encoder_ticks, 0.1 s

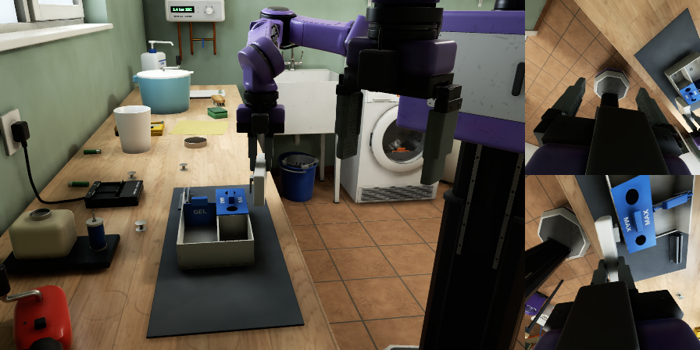R joints 127 77 48 126 -58 -96 30, 404 -307 976, 1 1 -100, 70 -71 0, 21. L joints 142 -6 20 69 17 -87 48, 575 82 1130, 0 0 -100, 0 -100 0, 94. Torso joints 785. Camera 967 309 1279, -63 -68 -37, -74 68 0
3497,2926,2590,3481,1388,955,2388,21,3659,1975,2281,2831,2244,1059,2592,94,785

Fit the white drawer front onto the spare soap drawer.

3537,2864,2605,3440,1460,943,2542,0,3659,1975,2281,2831,2243,1059,2591,94,785
